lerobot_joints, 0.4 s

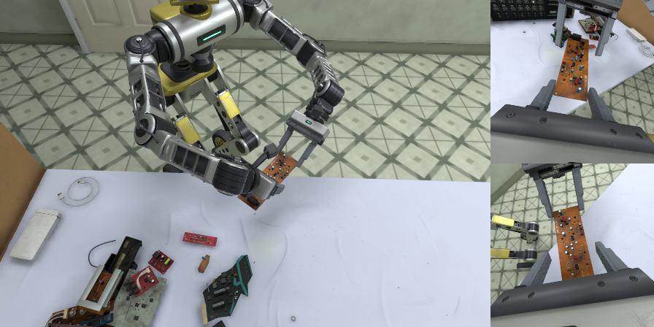R joints 79 30 -48 46 -82 104 -78, 572 -208 135, -8 64 -77, 99 13 0, 85. L joints 71 11 -58 67 -85 61 -41, 558 -100 120, 10 -83 -55, -99 -12 0, 61. Torso joints 236. Camera 857 -557 811, -43 41 -81, 68 73 1
{"right_j1.pos": 79.2, "right_j2.pos": 30.1, "right_j3.pos": -47.6, "right_j4.pos": 46.5, "right_j5.pos": -82.1, "right_j6.pos": 104.3, "right_j7.pos": -77.9, "right_grip.pos": 77, "left_j1.pos": 70.9, "left_j2.pos": 11.0, "left_j3.pos": -58.2, "left_j4.pos": 67.1, "left_j5.pos": -84.6, "left_j6.pos": 61.1, "left_j7.pos": -40.7, "left_grip.pos": 55, "t1.pos": 236.4}

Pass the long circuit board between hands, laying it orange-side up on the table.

{"right_j1.pos": 74.5, "right_j2.pos": 44.7, "right_j3.pos": -42.5, "right_j4.pos": 64.7, "right_j5.pos": -77.7, "right_j6.pos": 102.4, "right_j7.pos": -63.3, "right_grip.pos": 77, "left_j1.pos": 72.7, "left_j2.pos": 9.3, "left_j3.pos": -60.6, "left_j4.pos": 65.8, "left_j5.pos": -89.7, "left_j6.pos": 57.0, "left_j7.pos": -32.1, "left_grip.pos": 46, "t1.pos": 236.4}
